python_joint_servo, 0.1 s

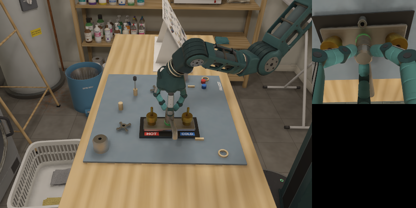R joints -37 33 79 -32 -87 -130, 524 259 98, 0 0 -100, -95 32 0, 23, tips 0 -21 151, 17 10 151, -17 10 151. Torso joints 795. Base. Camera 390 1001 680, 19 -78 -60, -97 -25 1
arm.servo_j([-0.639, 0.574, 1.386, -0.554, -1.524, -2.278])
arm.gripper.move(0.023)
arm.move_thumb(0.000, -0.021, 0.151)
arm.move_index(0.017, 0.010, 0.151)
arm.move_middle(-0.017, 0.010, 0.151)
torso.move(0.795)
base.move(0.000, 0.000, 0.000)

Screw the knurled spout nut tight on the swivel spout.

arm.servo_j([-0.663, 0.680, 1.187, -0.702, -1.733, -1.839])
arm.gripper.move(0.008)
arm.move_thumb(0.000, -0.013, 0.147)
arm.move_index(0.005, 0.003, 0.145)
arm.move_middle(-0.004, 0.002, 0.145)
